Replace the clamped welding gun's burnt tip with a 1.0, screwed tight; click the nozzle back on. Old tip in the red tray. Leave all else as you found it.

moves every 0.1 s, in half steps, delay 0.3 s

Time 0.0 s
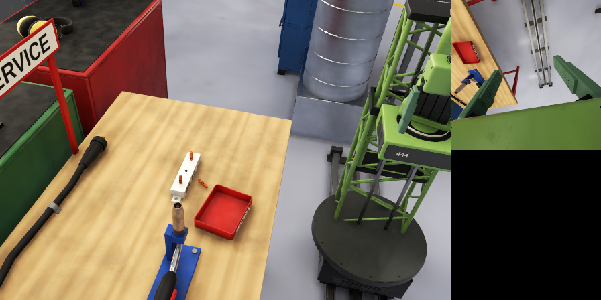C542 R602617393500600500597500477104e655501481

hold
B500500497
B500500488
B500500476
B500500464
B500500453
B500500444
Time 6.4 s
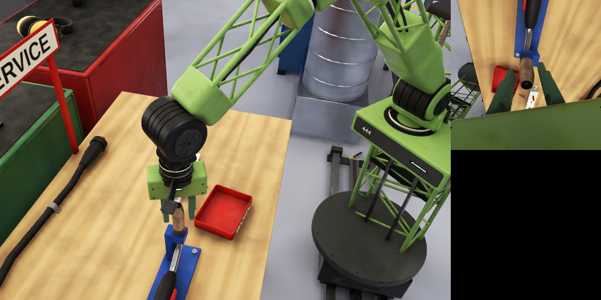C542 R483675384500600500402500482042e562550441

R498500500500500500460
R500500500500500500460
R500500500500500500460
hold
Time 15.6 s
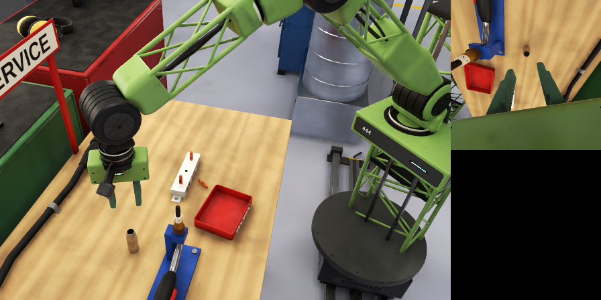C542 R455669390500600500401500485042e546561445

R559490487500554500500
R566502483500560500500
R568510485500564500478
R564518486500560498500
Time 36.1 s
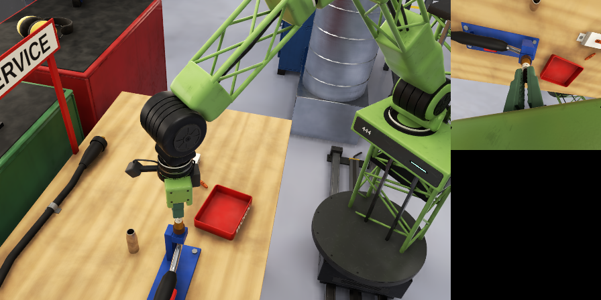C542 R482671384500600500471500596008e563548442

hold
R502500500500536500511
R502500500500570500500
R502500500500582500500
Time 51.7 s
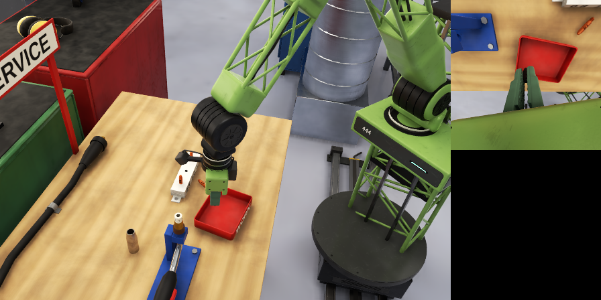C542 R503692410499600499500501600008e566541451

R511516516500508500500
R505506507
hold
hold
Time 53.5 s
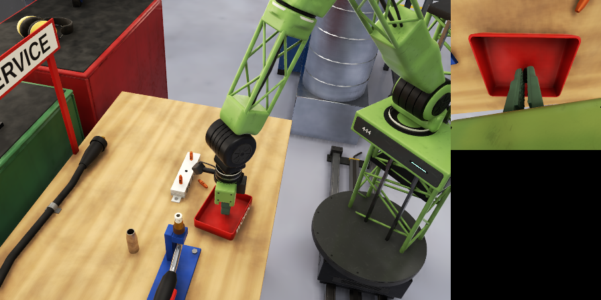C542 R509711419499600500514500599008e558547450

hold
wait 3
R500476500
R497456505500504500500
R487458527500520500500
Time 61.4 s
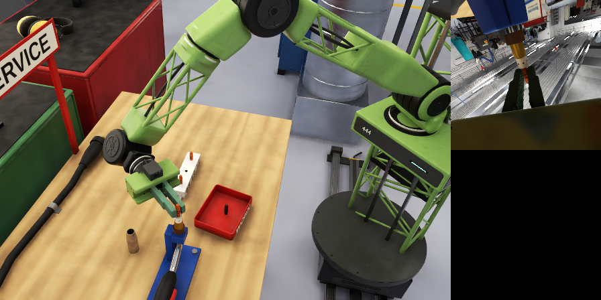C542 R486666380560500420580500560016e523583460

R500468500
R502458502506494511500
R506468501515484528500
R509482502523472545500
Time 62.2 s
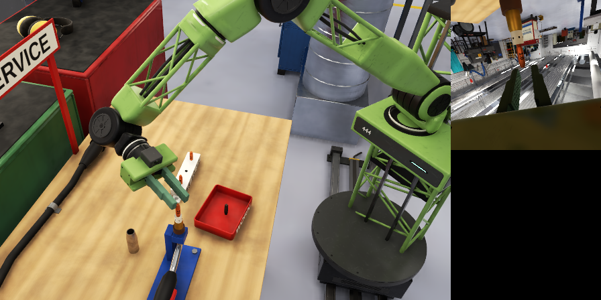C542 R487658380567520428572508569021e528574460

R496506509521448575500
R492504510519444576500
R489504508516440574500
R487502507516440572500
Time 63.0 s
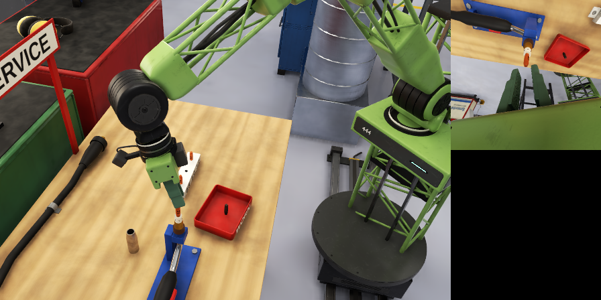C542 R484661384522597492478512597021e555552446

R500546500
R500530500500500502500
hold
R500502500500500500479
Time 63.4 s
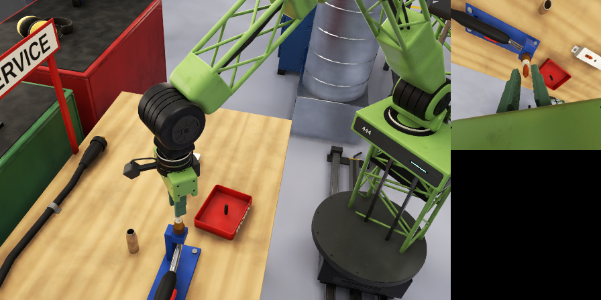C542 R482667384501600500456501590021e564547443

hold
R500500500
hold
hold
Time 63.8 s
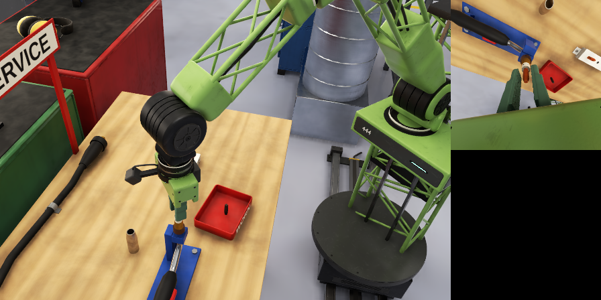C542 R482671384500600500455500590016e563548442

hold
hold
hold
hold
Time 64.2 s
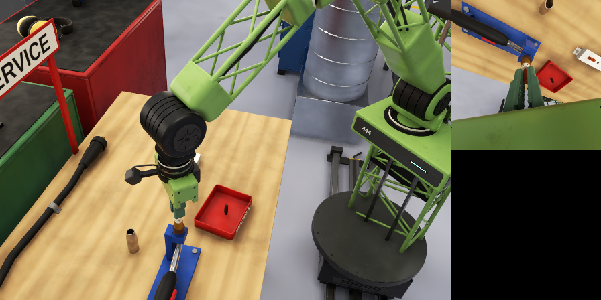C542 R482671384500600500455500590008e563548442

hold
R502498500
hold
hold
hold
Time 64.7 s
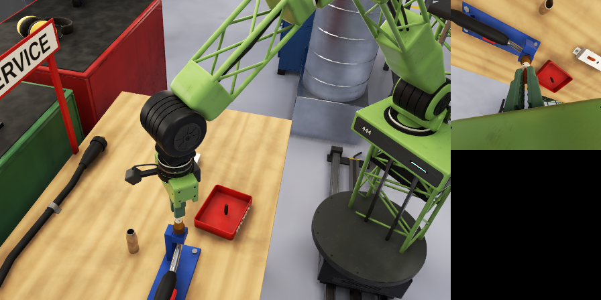C542 R482671384500600500456500590008e563548442

hold
R500500500500534500500
R500500500500568500500
R500500500500580500500
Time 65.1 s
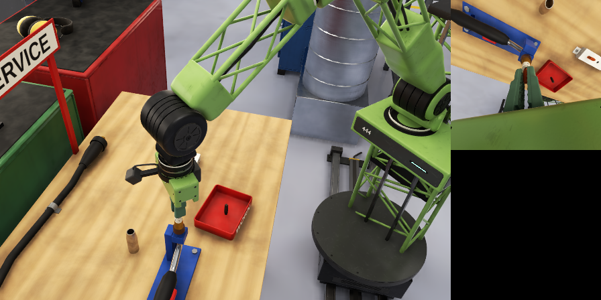C542 R483671384500600500456500590008e563548442

R500500500500580500500
R500500500500580500500
R500500500500580500500
R500500500500580500500
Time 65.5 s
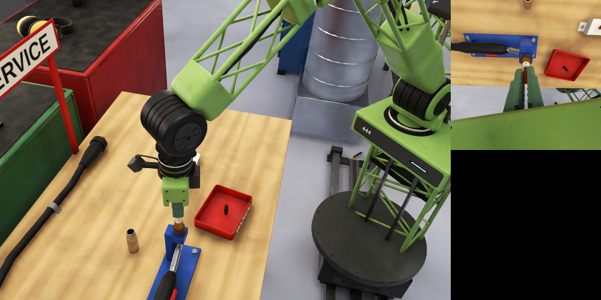C542 R483671384500600500502500600008e563548442

R500502500500580500500
R500502500500580500500
R500500500500580500500
R500500500500580500500
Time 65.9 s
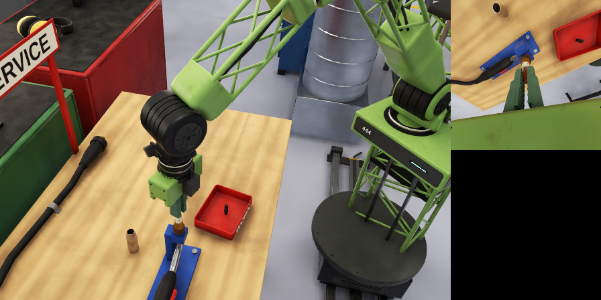C542 R483671384500600500558500581008e563548442

R500500500500580500500
R500500500500580500500
R500500500500580500500
R500500500500580500500
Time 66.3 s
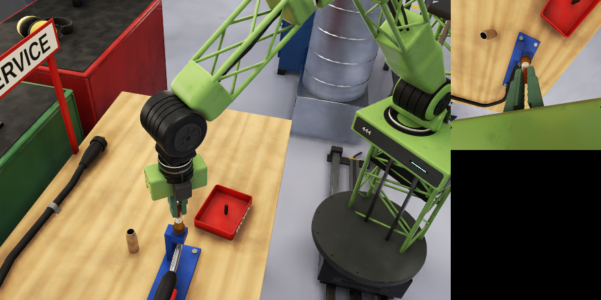C542 R483671384500600500594500534008e563548442

R500500500500580500500
R502500502500580500500
R502500502500580500500
R502500500500580500500
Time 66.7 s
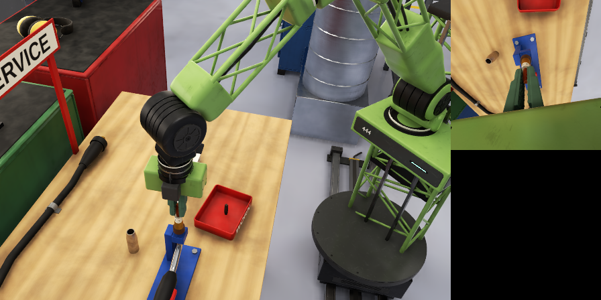C542 R483671384500600500598500482008e563548442

R502500500500582498500
R502500502500582498500
R502500502500582500500
R502500500500582500500
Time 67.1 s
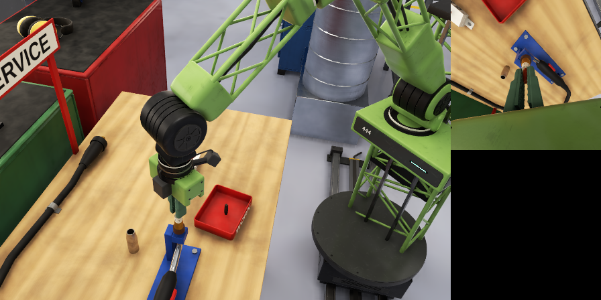C542 R483671384500600500565500424008e563548442

R502500500500582498500
R502500500500580498500
R502500500500580500500
R502500500500580500500
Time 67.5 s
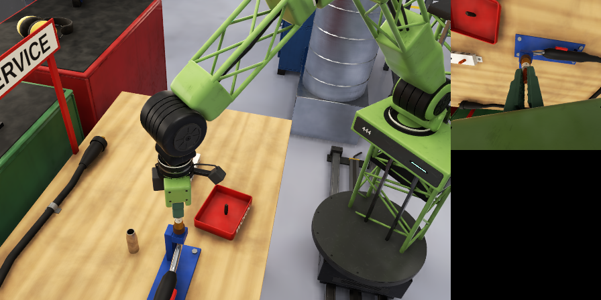C542 R482671384500600500509500400008e563548442

R502500500500580500500
R502500500500580498500
R502500500500580498500
R502500500500580500500
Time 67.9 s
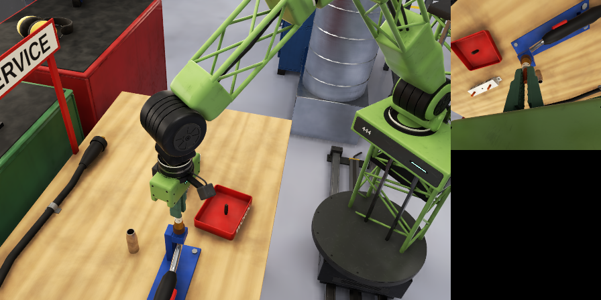C542 R482671384500600500450500413008e563548442

R502500500500580500500
R502500500500580500500
R502500500500580500500
R502500500500580500500
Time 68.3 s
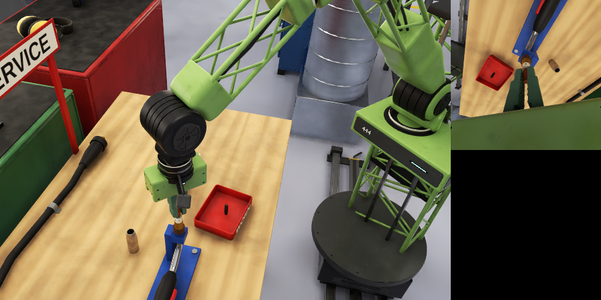C542 R483671384500600500410500457008e563548442

R502500500500580500500
R500500500500580500500
R500500500500580500500
R500500500500576500500
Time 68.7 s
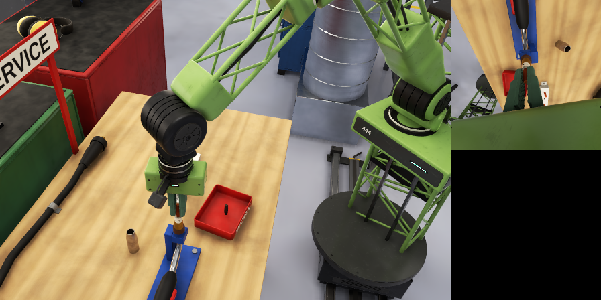C542 R483671384500600500401500516008e563548442

R502500500500550500500
R500500500500520500500
hold
hold
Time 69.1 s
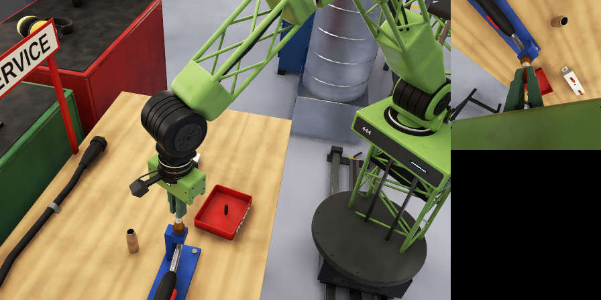C542 R483671384500600500425500566008e563548442

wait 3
R500502500
hold
hold
R500500500500466500500
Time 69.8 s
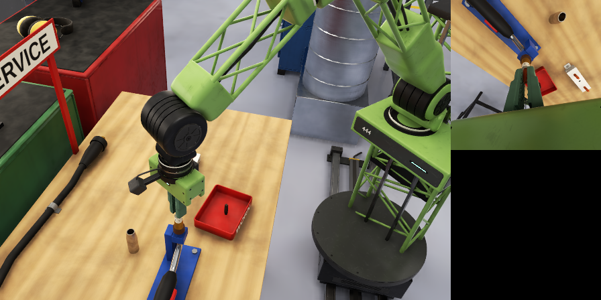C542 R483671384500600500428500569008e563548442

R500502500500432500500
R500502500500420500500
R500502500500420500500
R500502500500418500500
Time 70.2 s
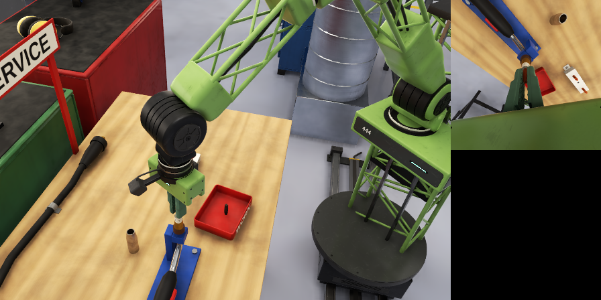C542 R483671384500600500421500562008e563548442

R500502500500418500500
R500502500500420500500
R500504500500420500500
R502504500500418500500
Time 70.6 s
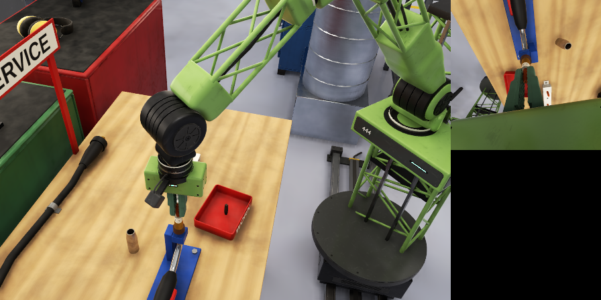C542 R482671384500600500400500506008e563548442

R502502500500418500500
R502502500500418500500
R502502500500418500500
R502502500500420500500
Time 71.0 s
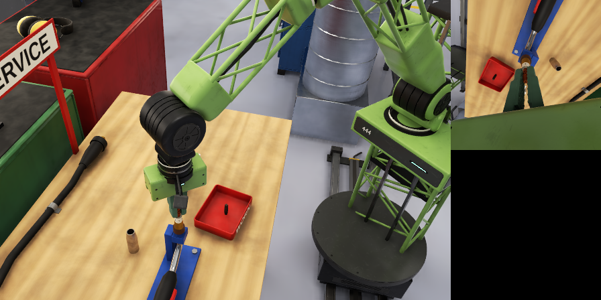C542 R482671384500600499410500455008e562548442

R500502500500420500500
R500502500500418500500
R500502500500416500500
R500502500500416500500
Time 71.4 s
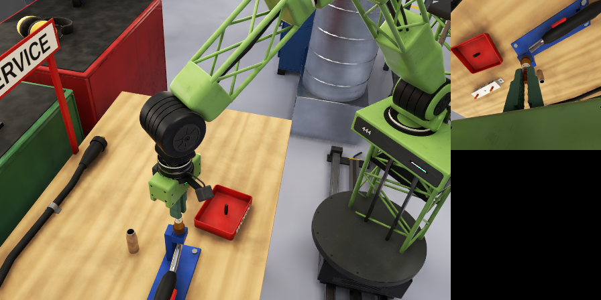C542 R483672384500600500459500409008e562548442

R500502500500416500500
R500502500500416500500
R500502500500416500500
R500502500500418500500
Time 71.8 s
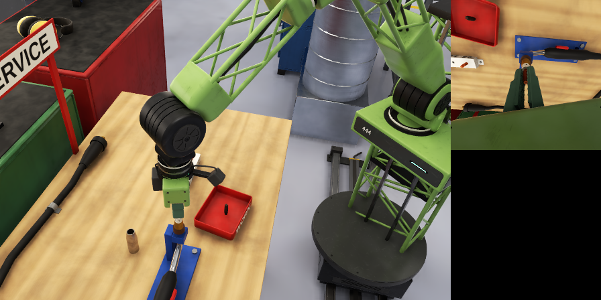C542 R483672384500600500519500402008e562549442

R500502500500418500500
R500502500500418500500
R500502500500418500500
R500502500500418500500
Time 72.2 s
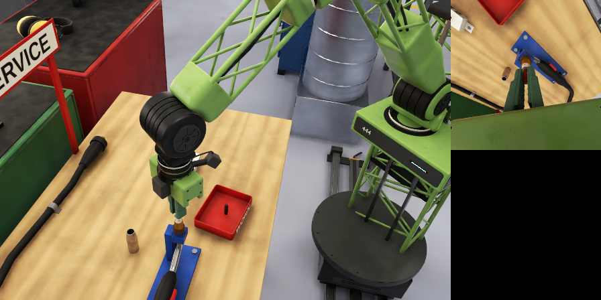C542 R483672384500600500573500431008e562549442

R500502500500420500500
R500500500500420500500
R500500500500418500500
R500500500500418500500
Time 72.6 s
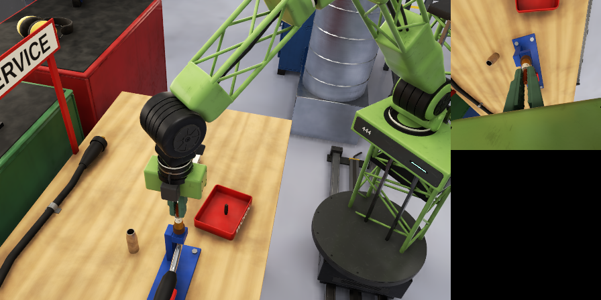C542 R483672384500600500599500485008e562549442

R500500500500420500500
R502500500500420500500
R502500500500418500500
R502500500500418500500
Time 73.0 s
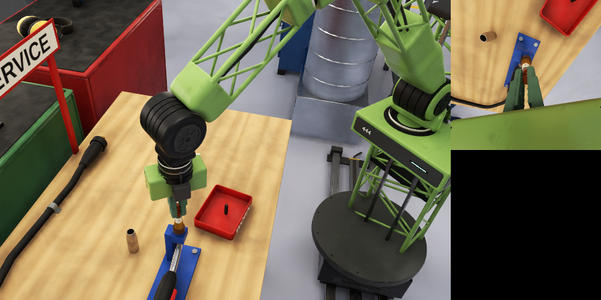C542 R482672384500600500590500544008e562549442

R500500500500418500500
R500500500500418500500
R500500500500420500500
R500500500500420500500
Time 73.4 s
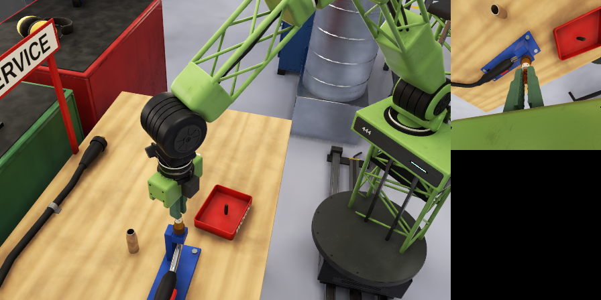C542 R483672384500600500549500587008e563548442

R500500500500418500500
R500500500500424500500
R500500500500452500500
hold
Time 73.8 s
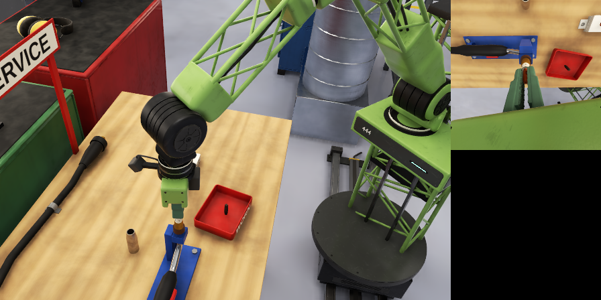C542 R483672384500600500491500600008e563548442

hold
hold
R500502500500534500500
R500502500500566500500
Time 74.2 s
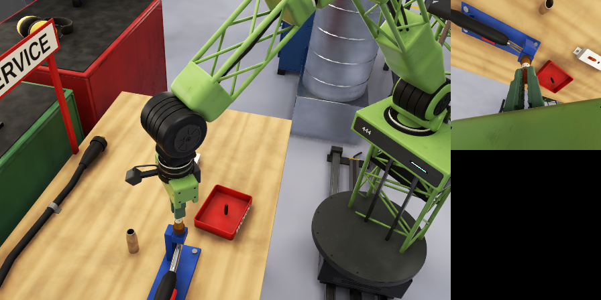C542 R483672384500600500456500590008e563548442

R500504500500578500500
R500504500500580500500
R500504500500582500500
R500504500500582500500
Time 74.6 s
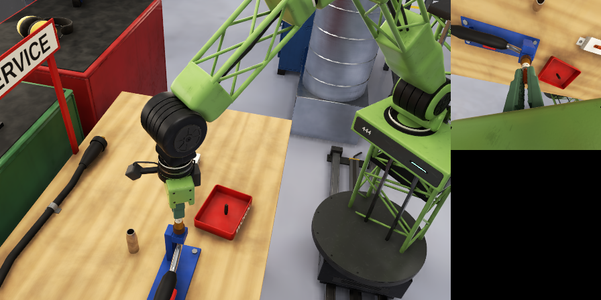C542 R483672384500600500479500598008e563548442

R500504500500580500500
R500504500500580500500
R500504500500580500500
R500504500500580500500
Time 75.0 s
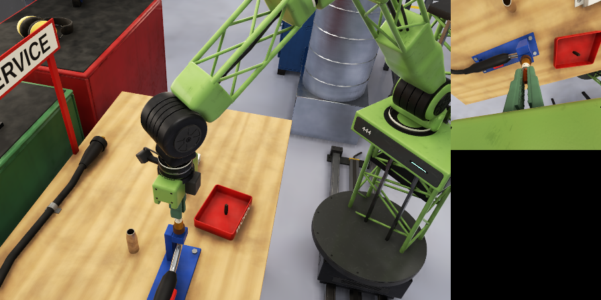C542 R483672384500600500538500592008e563548442

R500504502500580500500
R500504502500582500500
R500504502500582500500
R500504500500580500500
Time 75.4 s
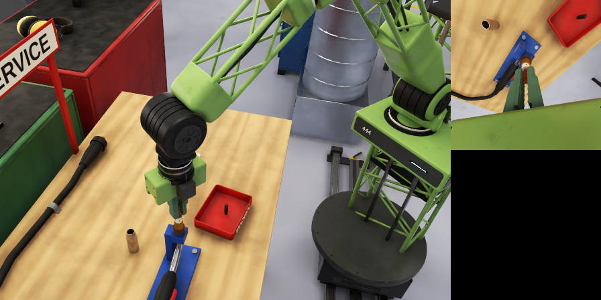C542 R483672384500600500584500555008e563549442

R500504502500580500500
R500504502500580500500
R500504502500580500500
R500504502500582500500
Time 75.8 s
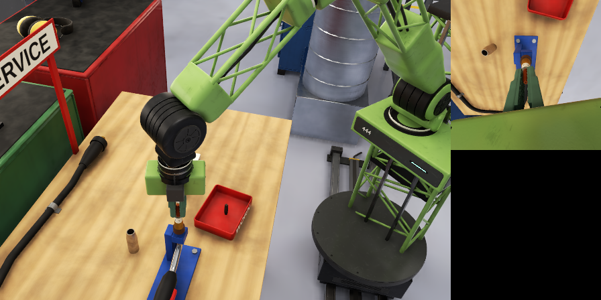C542 R482672384500600500600500497008e562549442

R500504502500582500500
R500504502500582500500
R502504502500582500500
R502504500500582500500
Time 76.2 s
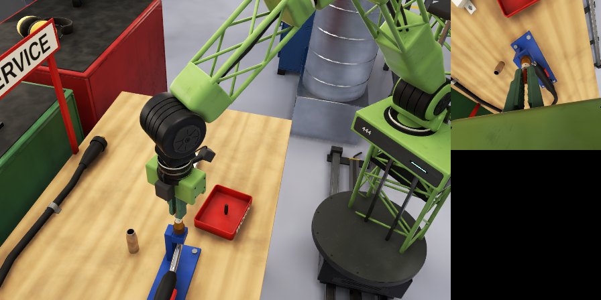C542 R482672384500600500580500441008e562549442

R502504502500582500500
R500504502500582500500
R500504502500582500500
R502504500500580500500
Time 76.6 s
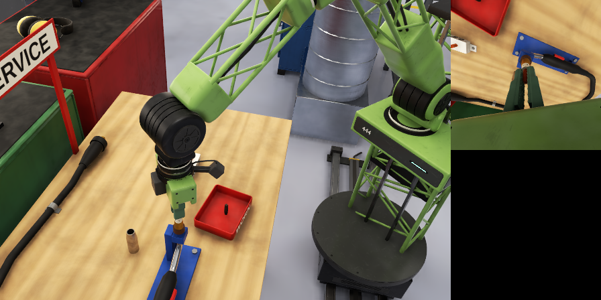C542 R482672384500600500531500405008e562549442

R502504500500580500500
R502504500500580500500
R500504500500580500500
R500504500500580500500
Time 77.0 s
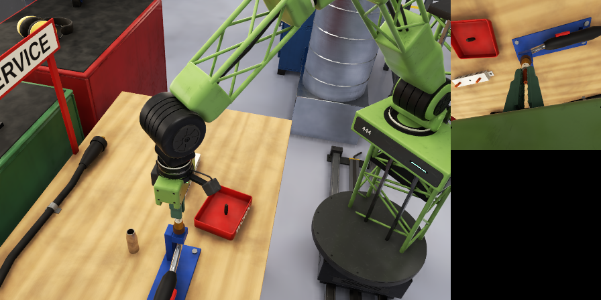C542 R482672384500600500471500404008e562549442

R502504500500582500500
R502504500500582500500
R502504500500580500500
R500504500500580500500
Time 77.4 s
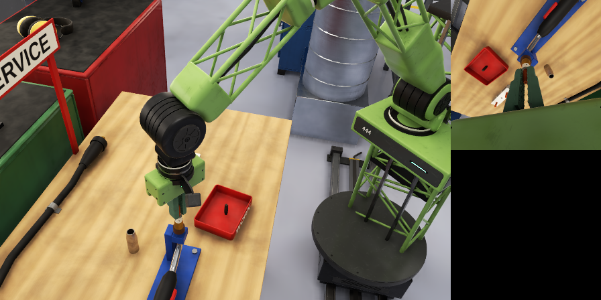C542 R482672384500600500422500437008e562549442

R500504500500580500500
R500504500500580500500
R500504500500580500500
R500504500500582500500
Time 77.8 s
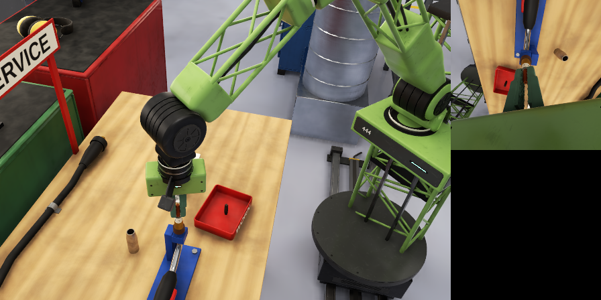C542 R482672384500600500401500485008e562549442

R500504500500578500500
R500504500500550500500
R500504500500518500500
hold
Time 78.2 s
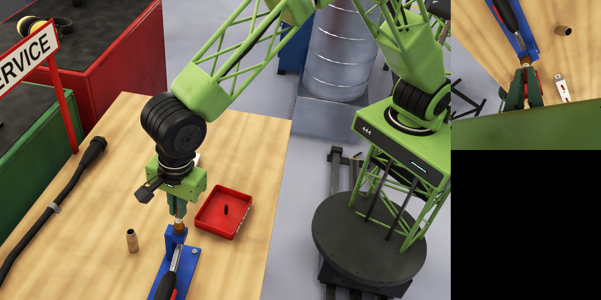C542 R483672384500600500410500544008e562549442

R500504500500500500500
R500504500500496500511
R500502500500468500500
R500502500500438500500
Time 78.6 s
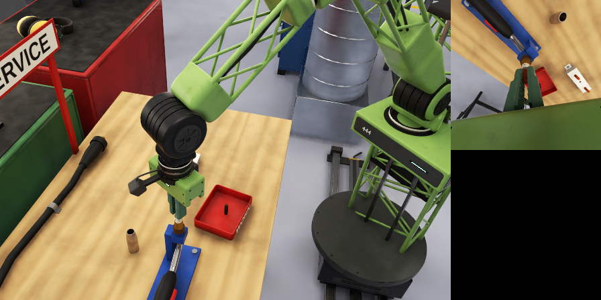C542 R483672384500600500428500569008e562548442

R500500500500422500500
R500500500500418500500
R500500500500418500500
R500498500500420500500
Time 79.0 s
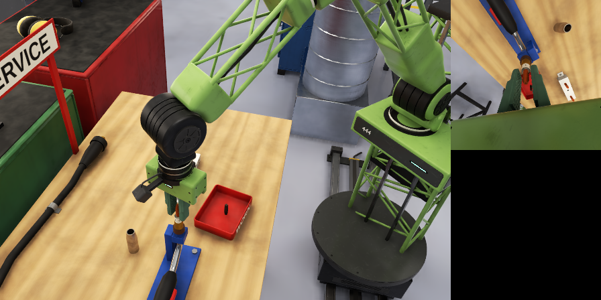C542 R483672384500600500410500544019e562549442

R500498500500420500500
R500500500500418500500
R500500500500418500500
R500500500500420500500
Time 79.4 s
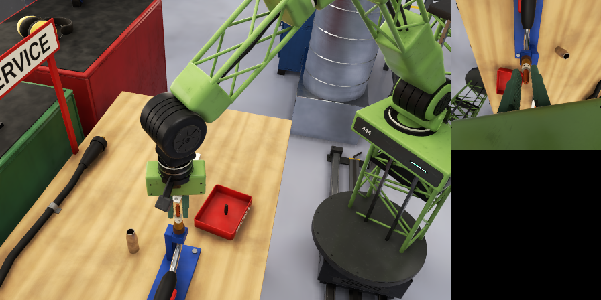C542 R483672384500600500400500492019e562549442

R500500500500420500500
R500500500500418500500
R500500500500418500500
R500498500500420500500
